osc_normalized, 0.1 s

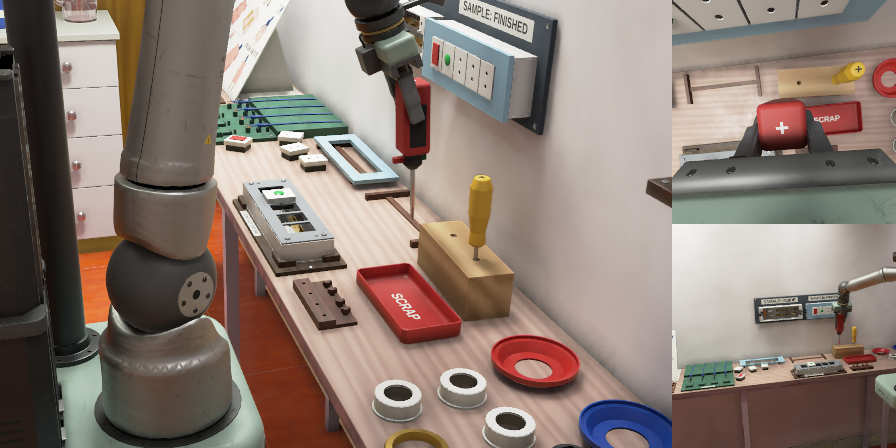R 440 290 263, 37 -1 -93, -2 -100 1, 42. Base. Camera -53 -848 619, 29 87 -40, 95 -31 3

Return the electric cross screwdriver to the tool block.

[0.074, -0.049, 0.002, 0.000, 0.000, 0.000, 0.48, 0.000, 0.000, 0.000]
